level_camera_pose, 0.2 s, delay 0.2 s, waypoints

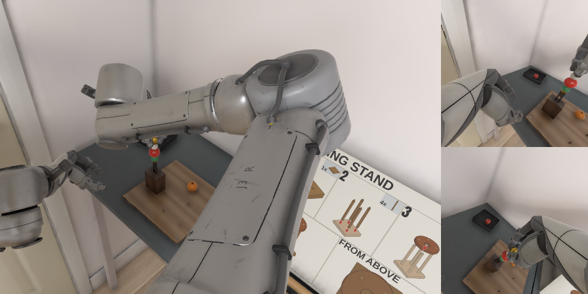R -105 554 624, -1 100 0, 50 0 87, 7, tips 17 40 134, 25 61 135, 7 63 135, -11 46 60. L -228 648 573, 61 74 27, 41 0 -91, 15, tips 15 -29 134, 16 -73 136, 7 -47 80, -11 -43 71. Base. Camera 737, 7 67 74, 99 -10 0
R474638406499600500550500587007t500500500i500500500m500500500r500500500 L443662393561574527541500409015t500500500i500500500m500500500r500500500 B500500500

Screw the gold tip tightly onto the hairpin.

R474638406500600500598500518000t499513496i499493497m500493497r500499502
